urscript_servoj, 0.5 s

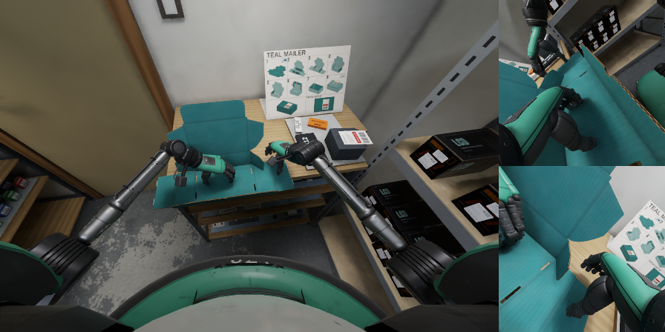R joints 16 26 -32 99 23 -55 15, 496 -96 864, 7 10 -99, 93 35 10, 83, tips 15 -2 125, 21 96 125, 4 96 125, -12 97 121, -27 94 107. L joints 19 30 -31 91 65 -70 -58, 425 116 837, 0 0 -100, -17 98 0, 73, tips 15 -3 124, 21 -91 125, 4 -90 125, -13 -91 122, -27 -93 108. Torso joints 361. Base. Head 0 53. Camera 84 -1 1409, 59 0 -81, 0 -100 0
servoj([0.2787, 0.4465, -0.5593, 1.7311, 0.4027, -0.9597, 0.2662]) # right
rq_move(35) # right
set_thumb([0.015, -0.002, 0.125]) # right
set_index([0.021, 0.096, 0.125]) # right
set_middle([0.004, 0.096, 0.125]) # right
set_ring([-0.012, 0.097, 0.121]) # right
set_little([-0.027, 0.094, 0.107]) # right
servoj([0.3341, 0.5262, -0.5325, 1.5938, 1.1357, -1.2303, -1.0143]) # left
rq_move(61) # left
set_thumb([0.015, -0.003, 0.124]) # left
set_index([0.021, -0.091, 0.125]) # left
set_middle([0.004, -0.090, 0.125]) # left
set_ring([-0.013, -0.091, 0.122]) # left
set_little([-0.027, -0.093, 0.108]) # left
set_torso([0.361])
set_base([0.000, 0.000, 0.0000])
set_head([-0.0014, 0.9182])

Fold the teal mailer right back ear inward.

servoj([0.1929, 0.2319, -0.6605, 1.7869, -0.0361, -1.1943, 0.5584]) # right
rq_move(34) # right
set_little([-0.028, 0.097, 0.106]) # right
servoj([0.3444, 0.5175, -0.5493, 1.5676, 1.1140, -1.2361, -1.0074]) # left
rq_move(55) # left
set_thumb([0.014, -0.003, 0.124]) # left
set_middle([0.004, -0.094, 0.128]) # left
set_base([0.000, 0.000, -0.0005])
set_head([0.0014, 0.9167])
